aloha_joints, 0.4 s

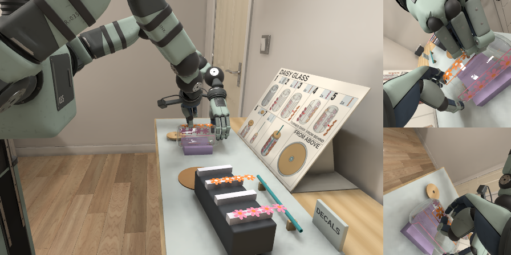R joints 136 -9 22 101 -26 -7 -63, 469 88 92, 20 9 -98, 1 100 9, 3, tips 15 28 89, 16 49 89, 5 37 61, -8 34 54. L joints 119 15 19 77 -21 -43 -76, 557 88 63, 0 -4 -100, -5 100 -4, 59, tips 13 -4 105, 18 -77 105, 4 -72 105, -10 -72 103. Torso joints 700. Base. Camera 342 -687 356, 16 93 -32, 99 -16 3
[2.077, 0.259, 0.336, 1.340, -0.370, -0.744, -1.325, 0.73, 0.013, -0.004, 0.105, 0.018, -0.077, 0.105, 0.004, -0.072, 0.105, -0.010, -0.072, 0.103, 2.365, -0.154, 0.388, 1.758, -0.447, -0.127, -1.102, 0.03, 0.015, 0.028, 0.089, 0.016, 0.049, 0.089, 0.005, 0.037, 0.061, -0.008, 0.034, 0.054, 0.700, 0.000, 0.000, 0.000]

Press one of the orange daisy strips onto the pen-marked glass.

[2.077, 0.259, 0.337, 1.338, -0.369, -0.744, -1.323, 0.54, 0.016, -0.018, 0.105, 0.016, -0.066, 0.106, 0.004, -0.072, 0.105, -0.010, -0.071, 0.103, 2.370, -0.200, 0.356, 1.771, -0.418, 0.064, -1.216, 0.00, 0.015, 0.030, 0.090, 0.015, 0.047, 0.090, 0.005, 0.037, 0.057, -0.008, 0.034, 0.051, 0.699, 0.000, 0.000, 0.000]
